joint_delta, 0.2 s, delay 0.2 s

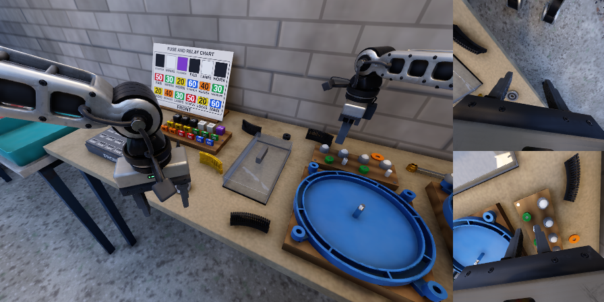R joints 109 54 -121 63 -73 81 -38, 519 -445 120, 0 0 -100, 68 -73 0, 24. L joints 120 19 -121 110 -68 63 -98, 380 54 119, 0 0 -100, -9 100 0, 64. Torso joints 412. Base. Camera 126 -17 446, 76 -16 -63, -20 -98 0

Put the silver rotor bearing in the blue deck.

R503506500507498498502500 L502498501501501501503500 B542502563
